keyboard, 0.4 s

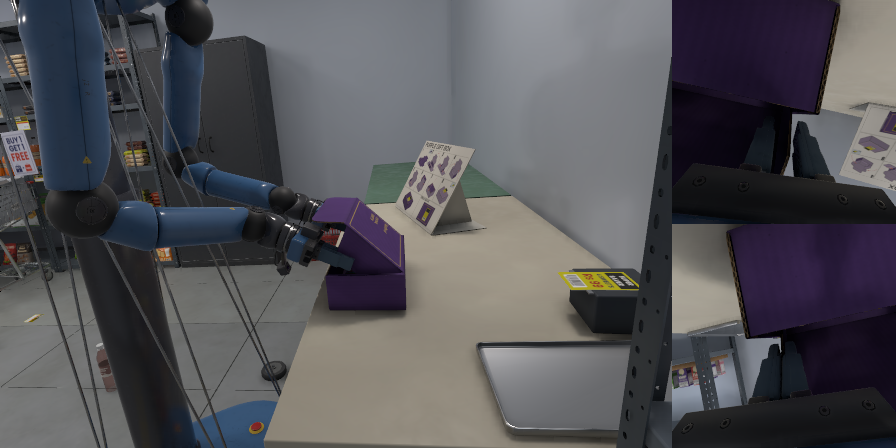R -4 312 770, 90 41 -17, 21 -4 98, 6. L 34 312 991, 90 41 -15, 14 4 99, 25. Base. Camera 1222, -3 28 96, 100 9 0

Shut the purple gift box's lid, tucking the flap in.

R> x6 L> a30 r14 w9 i1
